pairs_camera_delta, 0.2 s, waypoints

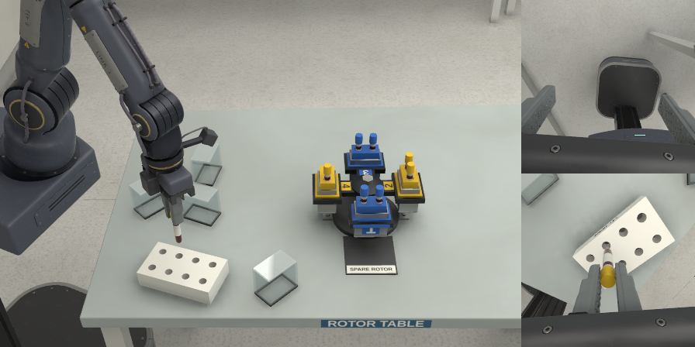R -160 75 1285, 5 77 63, 56 50 -66, 14. L -591 -501 1681, 5 77 64, 89 26 -38, 110. Base. Camera 1015, -5 -77 -64

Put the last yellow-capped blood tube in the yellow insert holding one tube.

R: position x=+82 y=-56 z=+10 rotation rx=-0.7 ry=-11.8 rz=-10.1 grip=-8 | L: position x=+1 y=+0 z=+0 | base forward=+0 left=+0 turn_left=+0.0
